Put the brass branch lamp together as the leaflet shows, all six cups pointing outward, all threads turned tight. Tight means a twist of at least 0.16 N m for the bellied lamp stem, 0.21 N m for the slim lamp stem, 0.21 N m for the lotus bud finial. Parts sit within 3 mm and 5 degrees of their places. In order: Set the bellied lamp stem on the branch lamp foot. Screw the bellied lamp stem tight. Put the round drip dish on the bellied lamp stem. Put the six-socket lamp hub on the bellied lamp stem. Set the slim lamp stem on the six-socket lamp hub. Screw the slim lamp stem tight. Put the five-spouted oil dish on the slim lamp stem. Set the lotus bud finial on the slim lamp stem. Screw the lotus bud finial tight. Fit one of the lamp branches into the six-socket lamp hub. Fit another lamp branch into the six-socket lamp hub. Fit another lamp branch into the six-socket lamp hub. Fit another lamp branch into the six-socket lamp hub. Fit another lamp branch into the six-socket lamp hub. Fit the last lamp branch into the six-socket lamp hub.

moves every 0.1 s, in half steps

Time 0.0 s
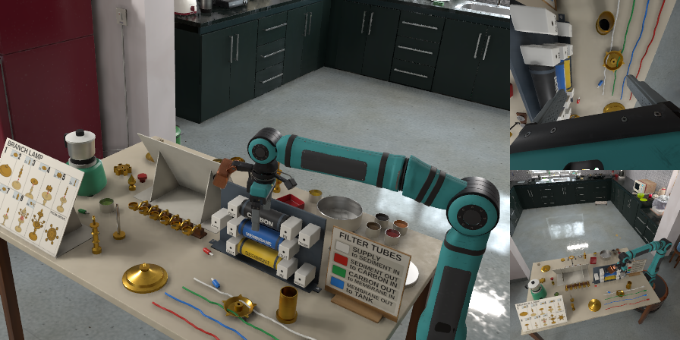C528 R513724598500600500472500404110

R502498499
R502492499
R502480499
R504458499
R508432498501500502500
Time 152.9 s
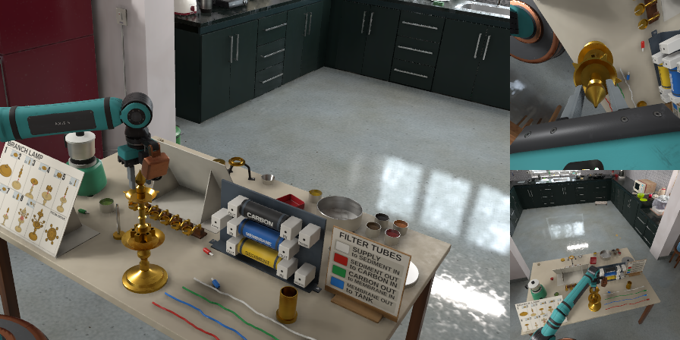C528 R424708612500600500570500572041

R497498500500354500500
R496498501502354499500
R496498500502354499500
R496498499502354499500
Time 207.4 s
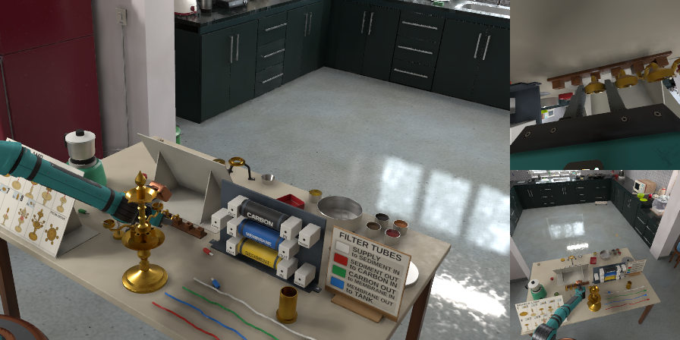C528 R432781679545560566418500557036

R498498501500500500464
hold
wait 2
R497482499
R497466499
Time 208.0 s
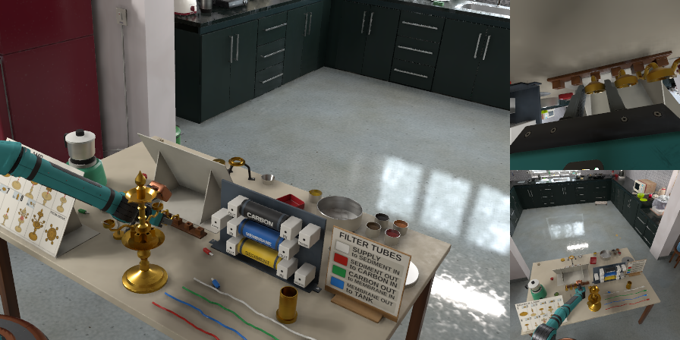C528 R432781679545561566418500557035

R499448498501506502500
R499440496501512502500
R499436491498524504500
R497434485496536505500
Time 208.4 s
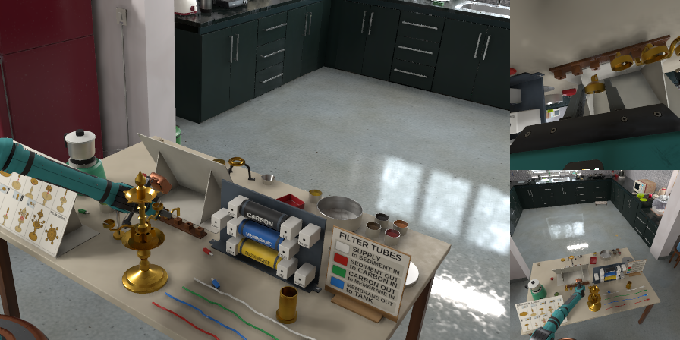C528 R432772679549562562422499563035

R495434484496542505500
R494440481498542504500
R493444481499538504500
R491450481499536504500
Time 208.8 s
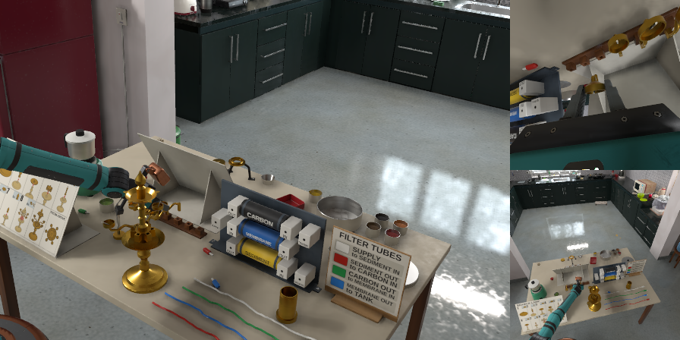C528 R431763676559564549438498578035

R490452481499536504500
R487454480499538504500
R485454480501540503500
R483456478499540502500
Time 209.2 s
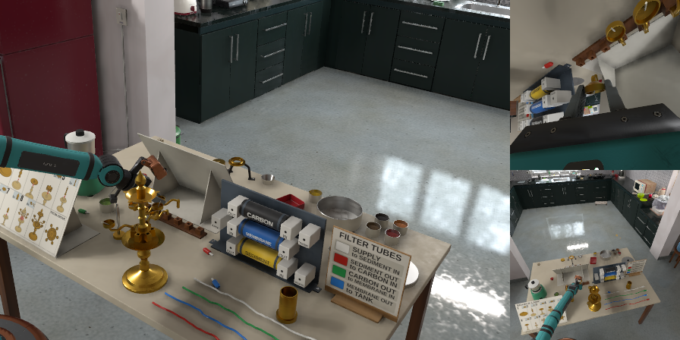C528 R429756673566566536455497589035

R480456478498544504500
R479454475498548504500
R474450472499550504500
R471450472497552501500
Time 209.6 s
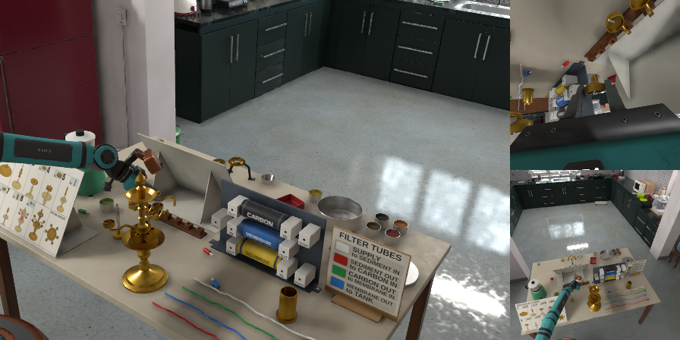C528 R425749669571568518479497598035

R469452469498554501500
R467456470498554502500
R465456468498554502500
R461460465498554502500
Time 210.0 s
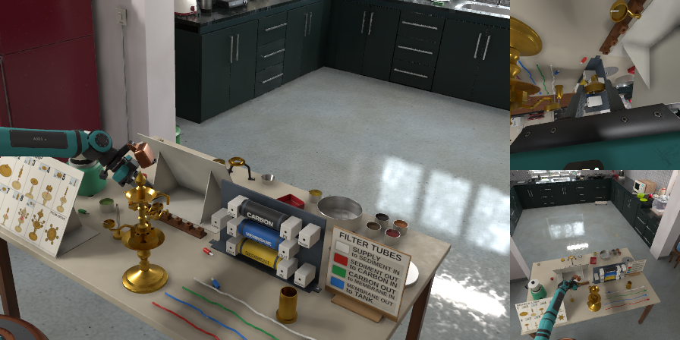C528 R420743665572569496508498600035

R458460462498554502500
R455462457498554502500
R452464452496552503500
R452466445496552501500
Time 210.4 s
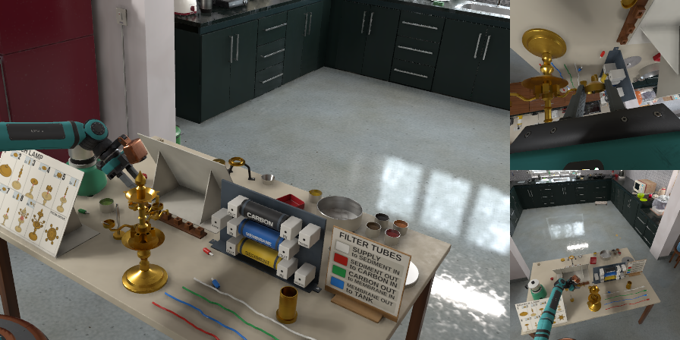C528 R414737658568569475536499593035

R450470435496552499500
R450474423496554500500
R455478411494554496500
R460484403492552495500
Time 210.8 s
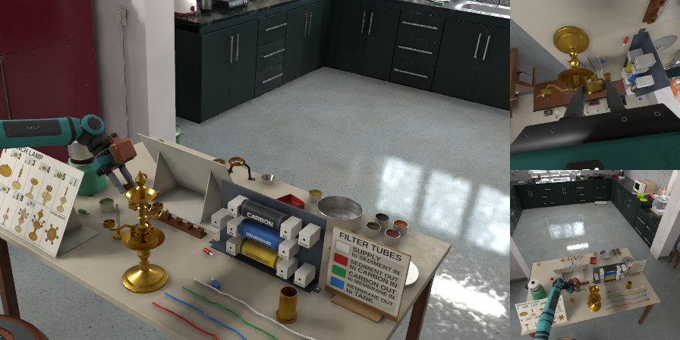C528 R406733646559568455561499579035

R477494406494546495500
R498502416493536495500
R516508433494524497500
R526510444
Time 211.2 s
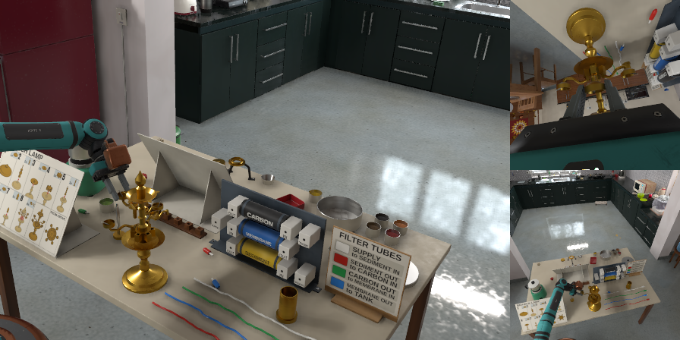C528 R406733633551564443575500566035

R524508462
R515504476500502500500
hold
hold
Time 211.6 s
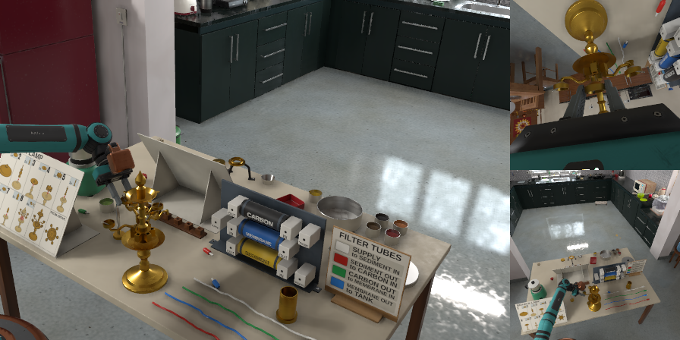C528 R409734630550564442576500565035

hold
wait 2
R497502497
R497506497
R497510497
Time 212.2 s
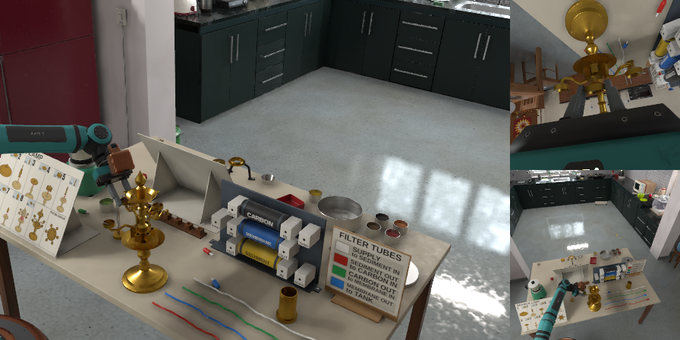C528 R409735629550564442576500565035

R497512500
R497516500
R497520500
R498524499
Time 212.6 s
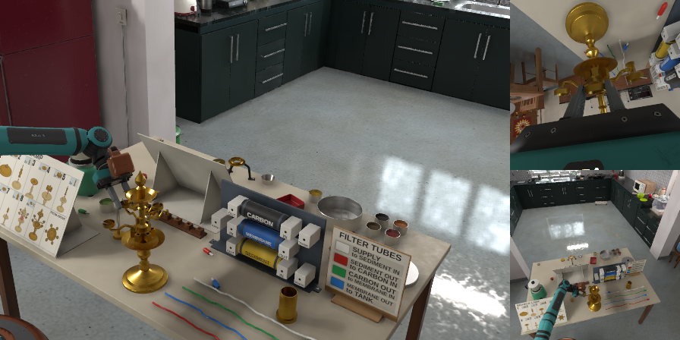C528 R409738629550564442576500565035

R498524499
R498516499
R498508499
hold
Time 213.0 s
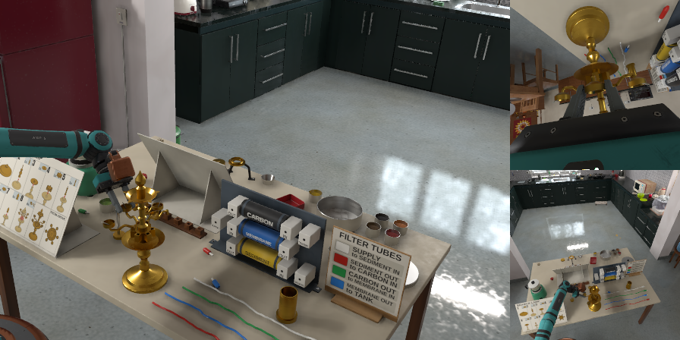C528 R409741629550564442576500565035

hold
R498500499500500500513
hold
hold
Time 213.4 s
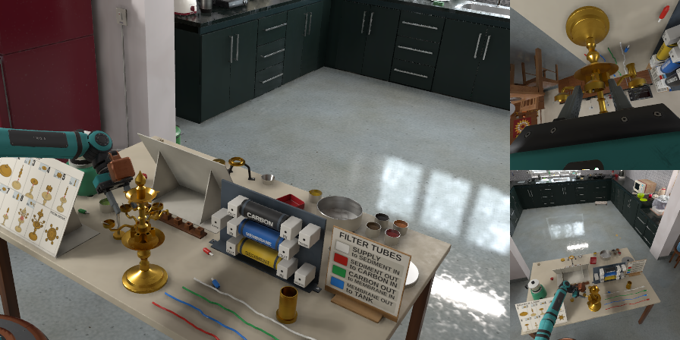C528 R409741629550564442576500565048

hold
R497494500
R491484508
R484472515502500501500
R479470524510504503500
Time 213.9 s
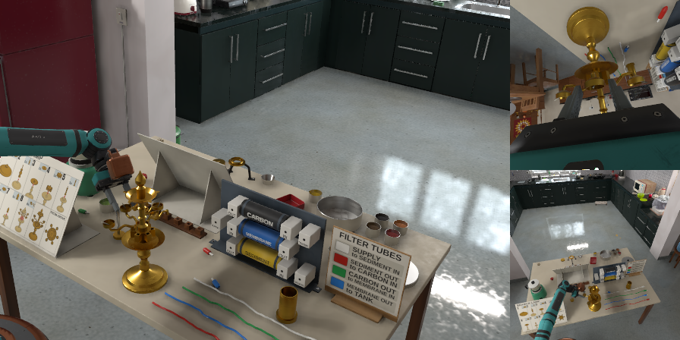C528 R408739631550564442576500565048

R480476530520510507500
R485490539529516512500
R492502550537520515497
R499516563542522515500
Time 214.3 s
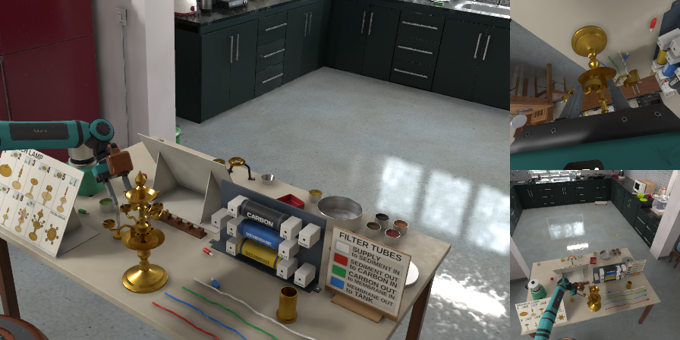C528 R406737637541576449581495558045

R502524574545522516500
R508532583545522516500
R512536589546522517496
R516542591545524518500
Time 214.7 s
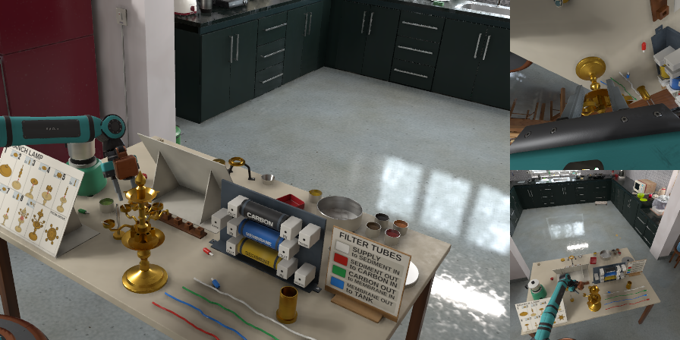C528 R407743651528589465588490546041

R518546592546524516500
R520550590546522516500
R522552589546522514500
R523556582548522515500
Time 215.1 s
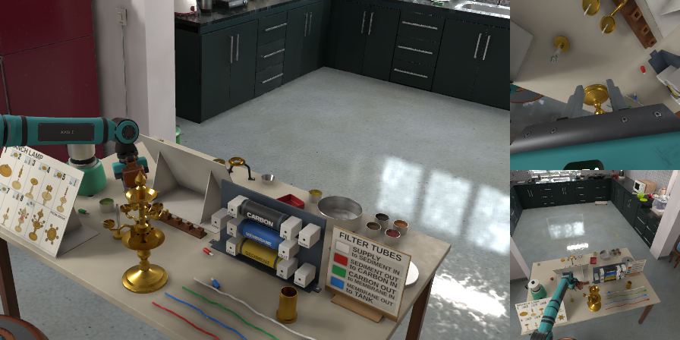C528 R410751665517597486594488532041

R524558576548522515500
R523562568548522515500
R523562562548520515500
R524562557548520513500
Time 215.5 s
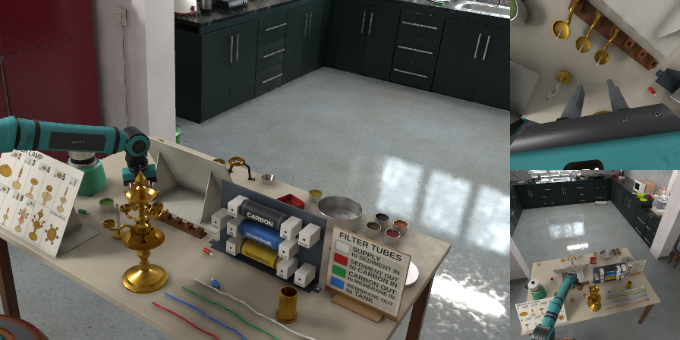C528 R414761676508599509598490517041

R524562554548520513500
R525560547546520514500
R523556541543518513500
R521544530535514509500
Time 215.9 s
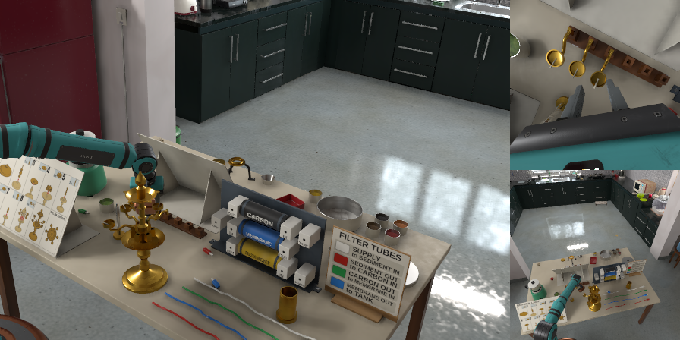C528 R418771684503594533600495505041

R515532521526510506500
R510518512516506503500
hold
hold
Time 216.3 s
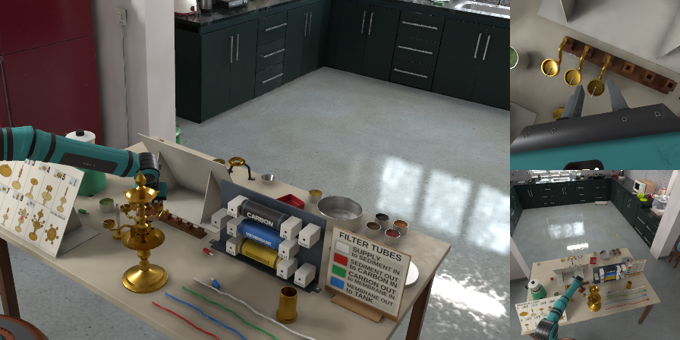C528 R420774686503591541600497501041

hold
R498498498
hold
R498502498
R498512500
R498522500
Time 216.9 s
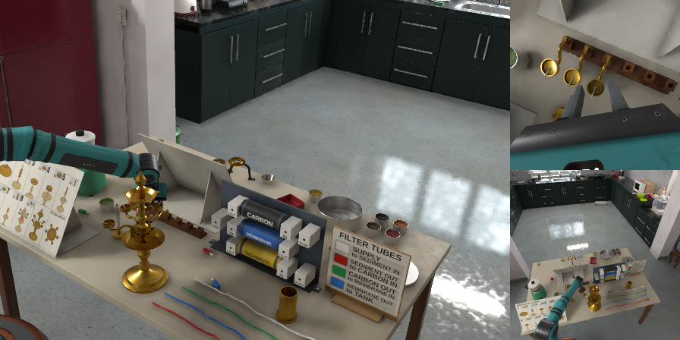C528 R420775686503591541600497501041

R498530502
R496534500
R498532500
R498524500
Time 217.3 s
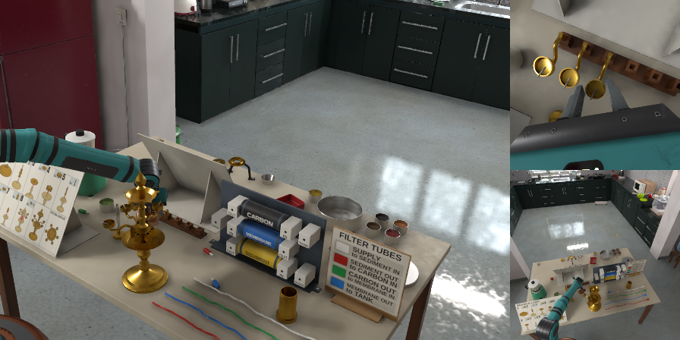C528 R420780686503591541600497501041

R498514500
hold
hold
R498498498502500500460
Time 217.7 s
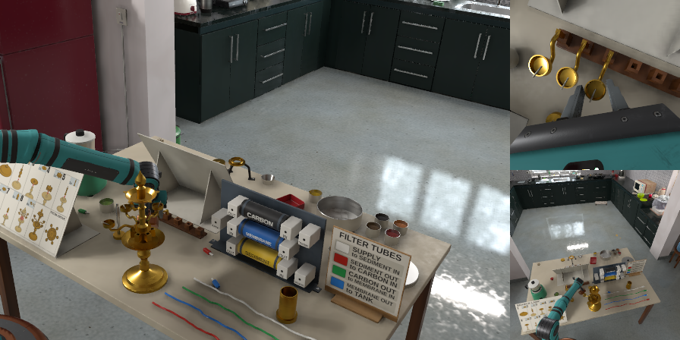C528 R420782686503591541600497501041

hold
hold
hold
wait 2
R498480498
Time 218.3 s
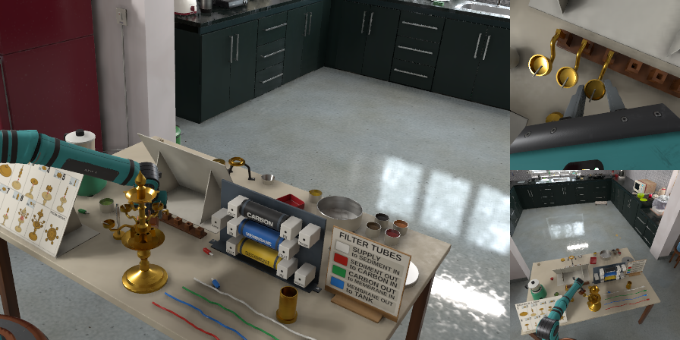C528 R420782686502591542600497501035

R498462498
R496438496498500500500
R492422494496500498500
R482404488494500498500
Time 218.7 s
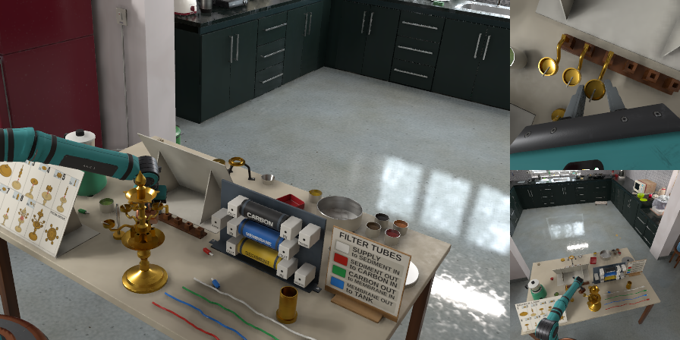C528 R420775686502591541600497501035

R468386480492500496500
R454376465492500496500
R445370453492498496500
R437378441492498498500
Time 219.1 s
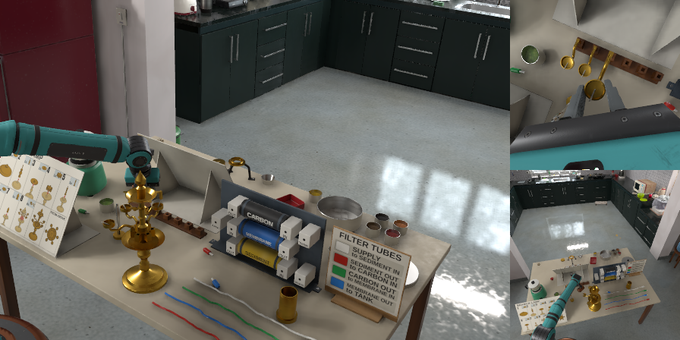C528 R414757682504593537600495501035

R433384429494498498500
R430396417496498498500
R430406402
R433418392500496498500
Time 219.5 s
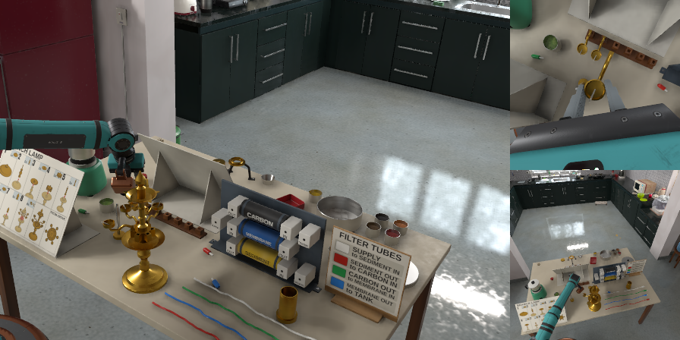C528 R403740669505594535600493503035

R435430382
R442438376502496498500
R449446370502496500500
R461450364502494500500
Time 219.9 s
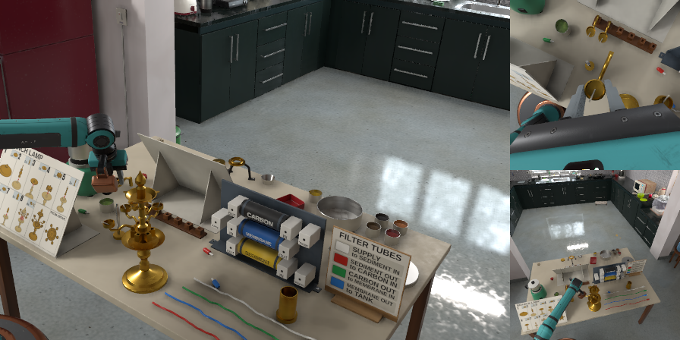C528 R394729650506593536600492504035

R474454359504492500500
R490460355504492500500
R501466354504490500500
R513476355502490500500
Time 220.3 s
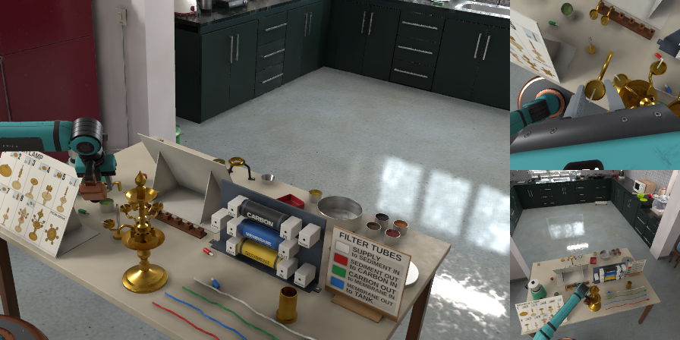C528 R391722628504592539599492508035

R525486354502488502500
R539500355500488502500
R552512359500488504500
R564526367497488504500
